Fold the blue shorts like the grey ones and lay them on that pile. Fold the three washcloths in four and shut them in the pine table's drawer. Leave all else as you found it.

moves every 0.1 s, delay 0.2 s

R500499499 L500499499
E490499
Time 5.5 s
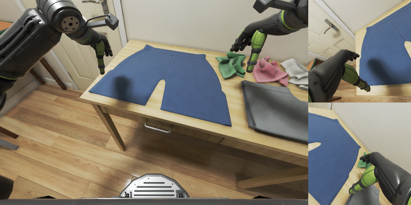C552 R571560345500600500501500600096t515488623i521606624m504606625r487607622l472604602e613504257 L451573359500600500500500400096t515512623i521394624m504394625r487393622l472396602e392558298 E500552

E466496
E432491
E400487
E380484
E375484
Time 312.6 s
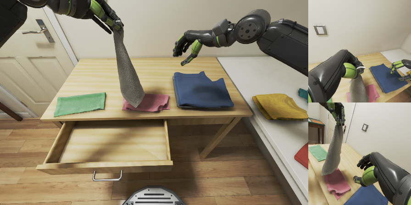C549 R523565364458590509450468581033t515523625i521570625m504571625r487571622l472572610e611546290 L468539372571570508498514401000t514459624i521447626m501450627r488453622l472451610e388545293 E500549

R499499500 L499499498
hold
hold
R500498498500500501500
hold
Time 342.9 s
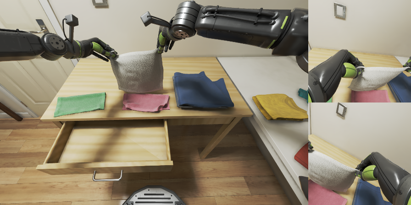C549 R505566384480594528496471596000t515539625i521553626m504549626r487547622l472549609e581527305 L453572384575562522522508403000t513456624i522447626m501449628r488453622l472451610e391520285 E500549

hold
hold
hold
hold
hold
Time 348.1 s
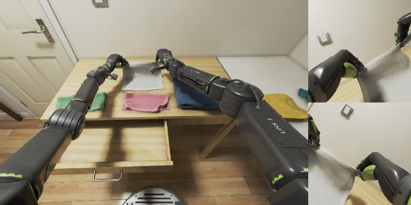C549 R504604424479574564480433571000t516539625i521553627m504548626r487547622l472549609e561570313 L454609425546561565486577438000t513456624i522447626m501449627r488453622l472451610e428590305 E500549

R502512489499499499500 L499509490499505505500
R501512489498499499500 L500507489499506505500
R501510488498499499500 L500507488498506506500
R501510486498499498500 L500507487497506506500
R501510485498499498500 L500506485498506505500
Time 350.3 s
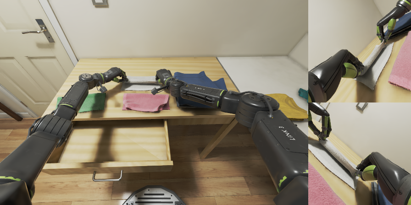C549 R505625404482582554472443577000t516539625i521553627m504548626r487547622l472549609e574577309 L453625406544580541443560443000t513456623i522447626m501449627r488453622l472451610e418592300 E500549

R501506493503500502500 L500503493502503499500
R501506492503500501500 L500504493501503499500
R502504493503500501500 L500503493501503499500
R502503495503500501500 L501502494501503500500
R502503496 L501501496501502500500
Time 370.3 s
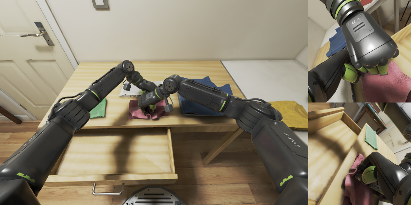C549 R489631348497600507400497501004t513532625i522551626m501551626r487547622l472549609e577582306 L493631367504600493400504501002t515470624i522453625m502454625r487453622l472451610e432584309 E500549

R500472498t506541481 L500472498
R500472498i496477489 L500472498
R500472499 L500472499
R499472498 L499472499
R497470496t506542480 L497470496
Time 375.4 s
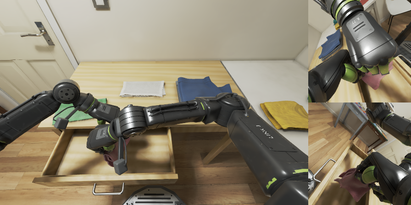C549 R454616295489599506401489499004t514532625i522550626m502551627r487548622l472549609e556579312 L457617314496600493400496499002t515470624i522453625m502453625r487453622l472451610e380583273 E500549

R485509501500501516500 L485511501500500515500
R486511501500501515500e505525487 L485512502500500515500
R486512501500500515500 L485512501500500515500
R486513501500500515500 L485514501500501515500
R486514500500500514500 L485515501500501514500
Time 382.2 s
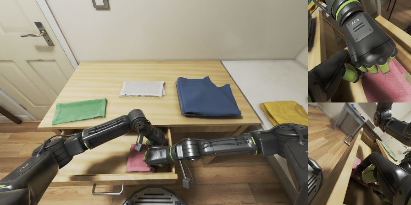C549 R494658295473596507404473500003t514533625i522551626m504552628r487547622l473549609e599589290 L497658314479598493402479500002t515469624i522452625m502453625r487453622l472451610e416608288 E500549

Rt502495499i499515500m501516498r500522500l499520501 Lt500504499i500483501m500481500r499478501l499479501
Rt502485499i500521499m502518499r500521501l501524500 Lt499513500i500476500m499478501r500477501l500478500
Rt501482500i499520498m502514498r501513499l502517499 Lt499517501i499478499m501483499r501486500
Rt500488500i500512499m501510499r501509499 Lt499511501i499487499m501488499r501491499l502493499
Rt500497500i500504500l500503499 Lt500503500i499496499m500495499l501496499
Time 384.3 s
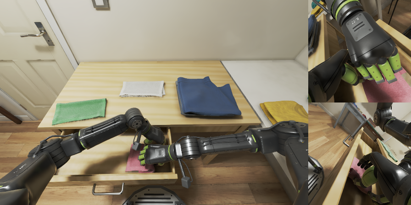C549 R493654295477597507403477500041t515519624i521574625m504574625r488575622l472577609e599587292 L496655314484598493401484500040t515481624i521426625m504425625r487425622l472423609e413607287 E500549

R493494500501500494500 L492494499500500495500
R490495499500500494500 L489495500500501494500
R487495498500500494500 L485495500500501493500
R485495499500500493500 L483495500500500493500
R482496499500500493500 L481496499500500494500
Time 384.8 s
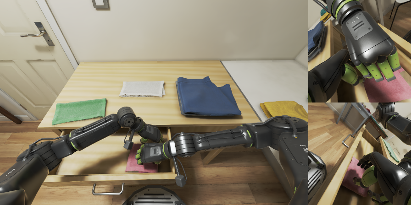C549 R490651295488599507401488500041t515519624i521574625m504574625r488575622l472577609e592587297 L493651314495600493400495501040t515481624i521426625m504425625r487425622l472423609e405606282 E500549

R485497499500500495500 L484497499500500495500
hold
hold
hold
hold
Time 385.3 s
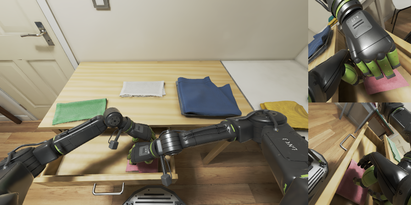C549 R485650295497600507400497500041t515519624i521574625m504574625r488575622l472577609e584587301 L486650314504600493400504501040t515481624i521426625m504425625r487425622l472423609e400605278 E500549

hold
R501500499 L500500499
hold
hold
hold
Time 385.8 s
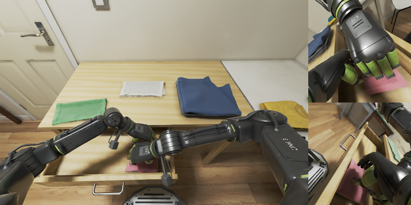C549 R485650295496600507400496500041t515519624i521574625m504574625r488575622l472577609e584587301 L486650314503600493400504501040t515481624i521426625m504425625r487425622l472423609e399605278 E500549

R496500499500501500500 L496494499t500510500i500490500m500490500r500490500l500490500
R492501499500502500500 L490489500
R489502499500502500500 L484484501
R488503500500503500500 L481481501
R488503500500503500500e488506502 L479480501
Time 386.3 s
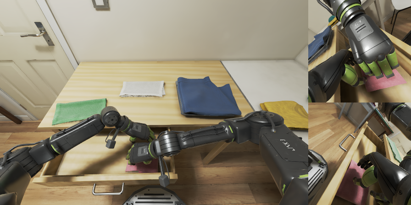C549 R482651295497600507400496502041t515519624i521574625m504574625r488575622l472577609e582588301 L483647314503600493400503501057t515489624i521417625m504417625r487416622l472414609e398604278 E500549

R490504499500503500500e489506501 L479480501
R492505499500503500500 L479479502500498500500
R494505498 L480479502500496500500
R495505499500502500500 L480479502499496500500
R495505499500502500500 L480479503499496500500
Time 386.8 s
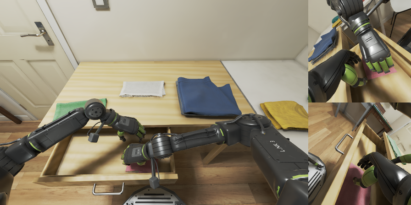C549 R477653295497600507400497507041t515519624i521574625m504574625r488575622l472577609e577592301 L472637316504600494400504499060t515491624i521416625m504415625r487415622l472413609e389597275 E500549

R496505499501502500500 L480479504500495500500
R497506499501502500500 L481480504500495500500
R498506499500502500500 L482481504500496501500
R499505499500502501500 L484483504500497501500
R500504499500502501500 L488486503500498500500
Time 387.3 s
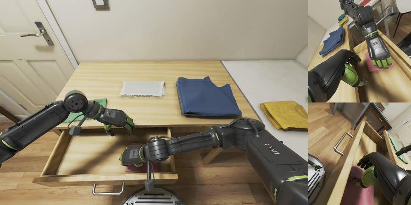C549 R474657295498600507401497511041t515519624i521574625m504574625r488575622l472577609e574597300 L460625318504600494401504489060t515491624i521416625m504415625r487415622l472413609e381588270 E500549

R500503499 L493490502500498500500
L496494501
hold
hold
hold
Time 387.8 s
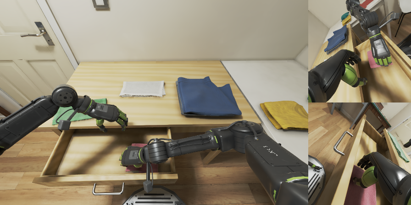C549 R474659295497600507401496513041t515519624i521574625m504574625r488575622l472577609e574598299 L456621319505600494401504487060t515491624i521416625m504415625r487415622l472413609e378585269 E500549

R502500499
R502501499
R502503499
R502504500
R502504499
R502503499
R501502499
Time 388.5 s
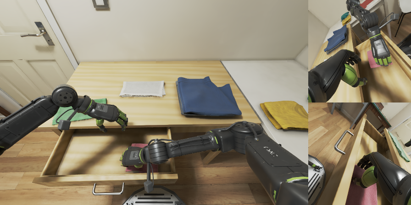C549 R474660295497600507401496513040t515519624i521574625m504574625r488575622l472577609e574599298 L456621319505600494401504487060t515491624i521416625m504415625r487415622l472413609e378585269 E500549

R501502499
hold
hold
hold
R501500499
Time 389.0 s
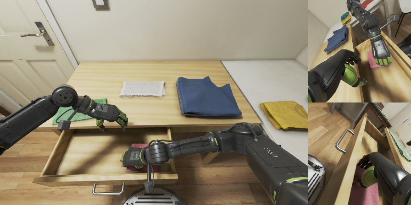C549 R475662295497600507401496513040t515519624i521574625m504574625r488575622l472577609e574599298 L456621319505600494401504487060t515491624i521416625m504415625r487415622l472413609e378585269 E500549

R501501499t500500501
R501502499
hold
R501502500
Rt501500500
hold
R501502500501500500500
hold
R501502499500500500500t501500500
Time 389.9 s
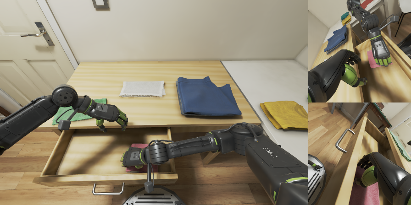C549 R474662295498600508401497513040t515519625i521574625m504574625r488575622l472577609e574600298 L455621319505600494401504487060t515491624i521416625m504415625r487415622l472413609e378585269 E500549

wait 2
Rt500505500i500496500m500496500r500495500l500495500
R502502499
R503502499t500505500i500496500m500496500r500495500l500495500
R503502499t501506499i500496500m500496500r500495500l500495500
R503502500i500496500m500496500r500495500l500495500
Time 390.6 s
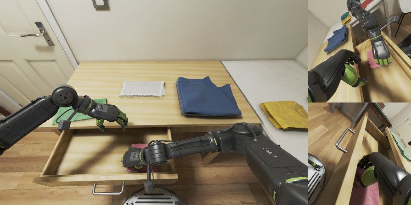C549 R475662295498600507401497513035t514521625i521571625m504571625r488570622l472573609e574600298 L455621319505600494401504487060t515491624i521416625m504415625r487415622l472413609e378585269 E500549

R503502500t501505500i500496500m500496500r500495500l500495500
R503502499i500495500m500496500r500495500l500495500
R503502499t500504500m500496500r500495500l500494500
R503502499t500505500i500495500m500496500r500495500l500494500
R503503499t500505500i500495500m500496500r500495500l500494500
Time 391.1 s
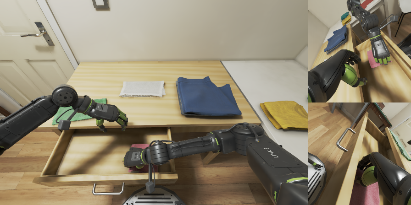C549 R476662295498600507401497513025t515525624i521565625m504566625r488564622l472566609e575599297 L455621319505600494401504487060t515491624i521416625m504415625r487415622l472413609e378585269 E500549

R503503499t500505500i500495500m500496500r500495500l501494500
R504502499t501506500i500494500m500496500r500495500l501494500
Rt501506500i500494500m500495500r500494500l500494500
R503503500t501506500i500493500m500495500r500494500l500494500
R504503500t501502499i500492499m500494499r500494499l500495500
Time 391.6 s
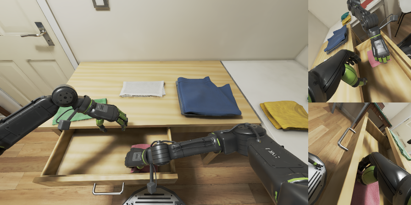C549 R477662294498600507401497513015t514530625i521559626m504560625r488556622l473556610e576599297 L455621319505600494401504487060t515491624i521416625m504415625r487415622l472413609e378585269 E500549

R505503500i500491498m500494499r500494499
Ri500494498m500493499
Ri500496499m500494499
Rt501503500m500493499
Rm500493499
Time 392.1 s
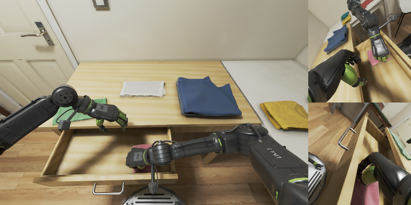C549 R478662294497600508401497513010t514529625i522554626m504555626r487549622l472549610e577599297 L456621319505600494401504487060t515491624i521416625m504415625r487415622l472413609e378585269 E500549

Rt502511498i499492498m500496498
Rt503526492i498484494m501492495
Rt505538484i497477490m501488493
Rt506540482i497478490m501487493
hold
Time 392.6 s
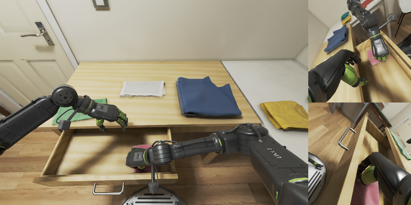C549 R478662294497600507401497513008t514530625i521551626m504553627r487548622l472549610e577599297 L456621319505600494401504487060t515491624i521416625m504415625r487415622l472413609e378585269 E500549

Rt506539482i497478489m501486493
Rm501485493
R502499499t506539482i497477489
R502493500
R503488500t506539481i497476488
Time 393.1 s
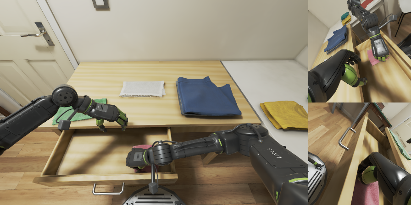C549 R478662294498600507401497513004t513532624i521551626m502553627r487549622l472549610e577599297 L455621319505600494401504487060t515491624i521416625m504415625r487415622l472413609e378585269 E500549

R504485500m504485492
R505484499
R506485499500499500500
R507486499500498500500
R509486498499497501500 L501499499
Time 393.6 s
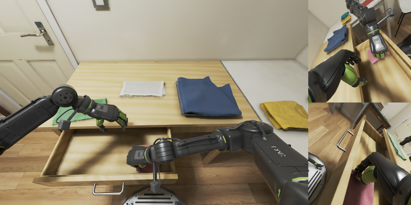C549 R480656294498600507401497513004t514533624i522551626m504553627r487548622l472549610e579597298 L456621319505600494401504487060t515491624i521416625m504415625r487415622l472413609e378585269 E500549

R511487498499496501500
R513490498499496500500
R513494498499496500500
R513498498499496500500
R514501498499496500500
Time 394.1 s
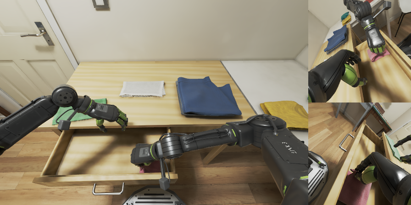C549 R485650293497600506400496507004t514533624i522551626m504553627r487548622l472549610e585590299 L456621319505600494401504487060t515491624i521416625m504415625r487415622l472413609e378585269 E500549

R513503498499496500500
R511504498499497500500
R509504498499498500500
R506503499500498500500
hold
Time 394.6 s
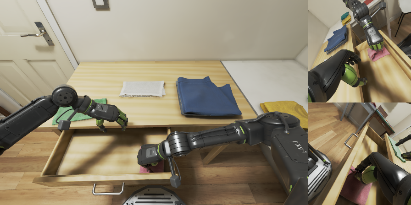C549 R491651293496600504400496500004t515533624i522551626m504553627r487548622l472549610e590586299 L456621319505600494401504487060t515491624i521416625m504415625r487415622l472413609e378585269 E500549

hold
hold
R499501499
R498503499
R498505499
R497507499
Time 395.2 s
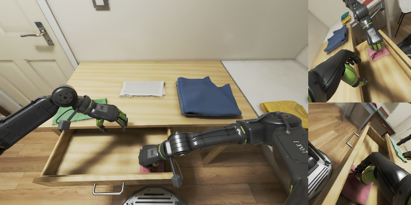C549 R492653293496600504400496499004t515533624i522551626m504553627r487548622l472549610e591586298 L455621319505600494401504487060t515491624i521416625m504415625r487415622l472413609e378585269 E500549

R497508499
R497508499
R497507499
R497507499
R498505499500501500500
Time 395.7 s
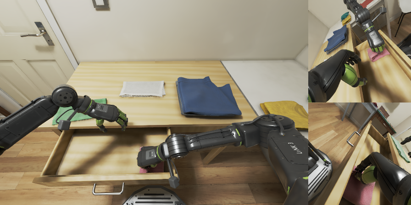C549 R490657293496600504400496499004t515533624i522551626m504553627r487548622l472549610e589588298 L456621319505600494401504487060t515491624i521416625m504415625r487415622l472413609e378585269 E500549

R499503499
hold
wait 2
Rt504534485i497481491m501489494r500502501l499503500
R499499499t502514495i499500499m500505498r499512502l496513502
Rt500488500i500523501m499520499r498528501l499529501
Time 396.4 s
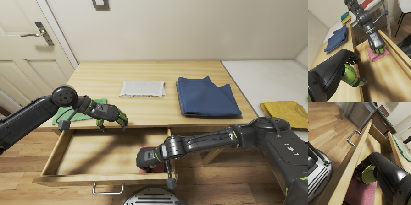C549 R489659292496600504400496500004t515533624i522551626m504553627r487548622l472549610e587591298 L456621319505600494401504487060t515491624i521416625m504415625r487415622l472413609e378585269 E500549

R499500499t500477501i500526500m499522499r499530499l501529499
R499500499t500474500i498522498m500518498r501520499
R498499500500499500500t500485500i499512498m500512499r502509499l502509498
R498499500t500496499
R499499499t500501500i500501500m500503500
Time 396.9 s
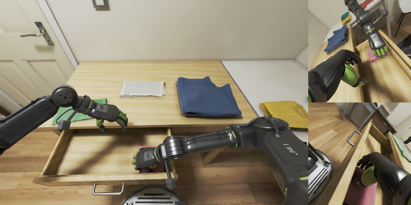C549 R488659292496600503400496499046t515515625i522577626m504575626r486579622l471580610e587591298 L456621319505600494401504487060t515491624i521416625m504415625r487415622l472413609e378585269 E500549

R499499499
R498498499
R498498499
R498499499
R498499500
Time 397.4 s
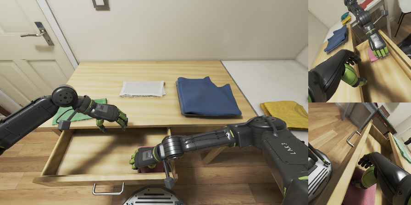C549 R487659292497600503400497499055t515512624i521581625m504582625r488582622l472584609e585591299 L456621319505600494401504487060t515491624i521416625m504415625r487415622l472413609e378585269 E500549

R498498500e496497504
R498496500
R498494500
R497490500
R497486500
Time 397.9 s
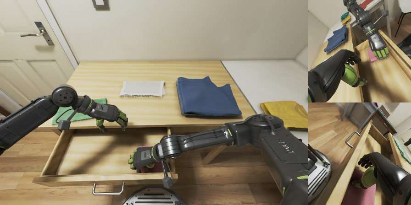C549 R485658293497600503400497499054t515512624i521581625m504582625r488582622l472584609e584590300 L456621319505600494401504487060t515491624i521416625m504415625r487415622l472413609e378585269 E500549

R498484500
R499483501
R499481502500502500500
R500478503500504500500
R501475504500504500500
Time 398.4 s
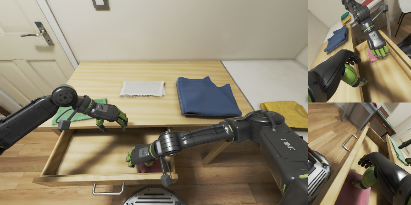C549 R484651293497600503400497499054t515512624i521581625m504582625r488582622l472584609e583587302 L456621319505600494401504487060t515491624i521416625m504415625r487415622l472413609e378585269 E500549

R502473505500504500500
R502471505500505500500
R502471506500505500500
R502481504
R501493500
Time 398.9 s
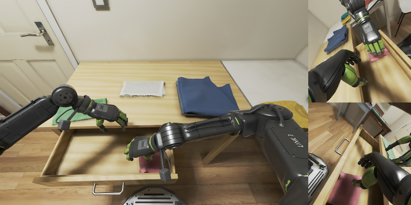C549 R484638296497600504400497507054t515512624i521581625m504582625r488582622l472584609e585582304 L456621319505600494401504487060t515491624i521416625m504415625r487415622l472413609e378585269 E500549

hold
hold
R502504498499499500500t500505500i500495500m500495500r500495500l500495500
R503509496498499501500
R504514495496498501500t500502500i500499500m500499500
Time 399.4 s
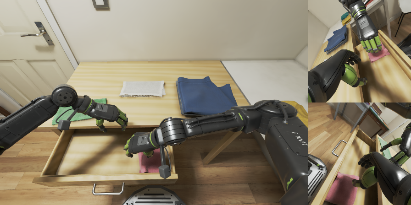C549 R484633297497600504400497509054t515512624i521581625m504581625r488581622l472584609e585579304 L456621319505600494401504487060t515491624i521416625m504415625r487415622l472413609e378585269 E500549

R505518493495497501500t500508500i500497500m500499500
R506520493495497501500t500499500i500499500e504504496
R506520493495497501500t500505500i500496500m500497500e503503497
R506520493495497501500t500498500i501500500m500499500e502504497
R506520492496497501500i500501500
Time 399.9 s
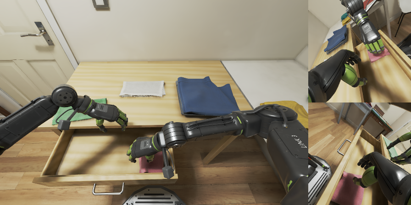C549 R486642294496600496400496505043t515519624i521576625m504577625r488577622l472579609e587582302 L456621319505600494401504487060t515491624i521416625m504415625r487415622l472413609e378585269 E500549

R506520493496498501500
R505520493496498501500
R503518495
R502516498499499500500
R501513500
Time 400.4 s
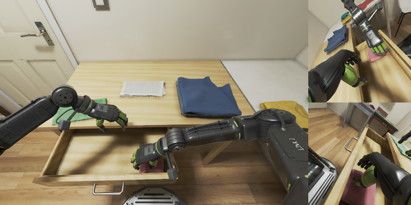C549 R489654290494599487400494500044t515517624i521576625m504576625r488577622l472579609e588586300 L456621319505600494401504487060t515491624i521416625m504415625r487415622l472413609e378585269 E500549

R500509499
R500505499
hold
hold
hold
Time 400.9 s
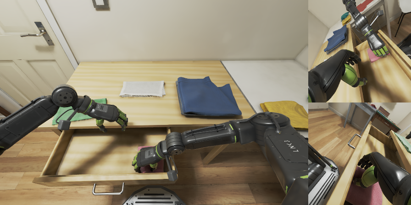C549 R489660290495599486400495499044t515517624i521576625m504576625r488577622l472579609e586588300 L456621319505600494401504487060t515491624i521416625m504415625r487415622l472413609e378585269 E500549

hold
Rt500505500i500495500m500495500r500494500l500494500
hold
R501499499t500505500i500495500m500495500r500494500l500494500
Rt500504500i500495500m500495500r500494500l500494500
Rt500504500i500495500m500495500r500494500l500495500
Rt500504500i500494500m500495500r500494500l501495500
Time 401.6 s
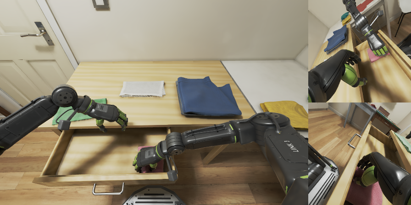C549 R489660290495599486400495500034t515522624i521571625m504571625r488570622l472572609e586588300 L456621319505600494401504487060t515491624i521416625m504415625r487415622l472413609e378585269 E500549

Rt500505500i500494500m500495500r500494499l501495500
Rt500505500i500494500m500495500r500494499l500495500
Rt500505500i500494500m500495500r500494500l500496500
Rt500505500i500494500m500495500r500495500l500496500
Rt500506500i500494500m500495500r500495500l500495500
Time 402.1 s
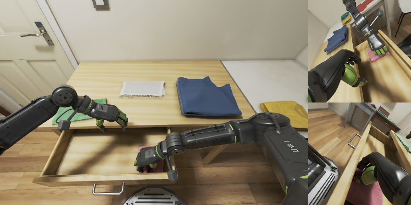C549 R489660290495599486400495500019t515528625i521562626m504563625r488561621l472564609e587588300 L456621319505600494401504487060t515491624i521416625m504415625r487415622l472413609e378585269 E500549

Rt500506500i500494500m500495500r500494500
Rt500507499i500493499m500494499r500495500l500495500
Rt500509499i500492499m500494500r500494500l500495500
Rt500505499i500492499m500494500r500493499l500495500
Ri500492498m500493499l500495500
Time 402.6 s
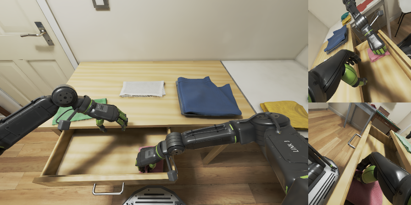C549 R489660290495599486400495500010t515531626i521555626m504556626r487554622l472557609e587588300 L456621319505600494401504487060t515491624i521416625m504415625r487415622l472413609e378585269 E500549

Ri500496499m500492499l500495500
Rt501516496i499494498m500496498
Rt502530490i498486495m501493496
Rt504543482i498479491m501490494
Rt505544479i498477489m501488493
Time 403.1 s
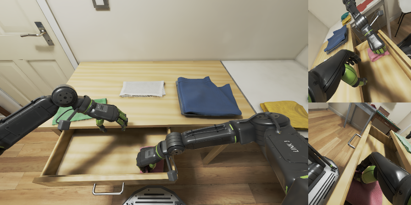C549 R489660290495599486400495499008t515529626i521552626m503552627r487549622l472550609e587588300 L456621319505600494401504487060t515491624i521416625m504415625r487415622l472413609e378585269 E500549

hold
Rt506544479m502487493
hold
hold
R501498500500500502500t505543479
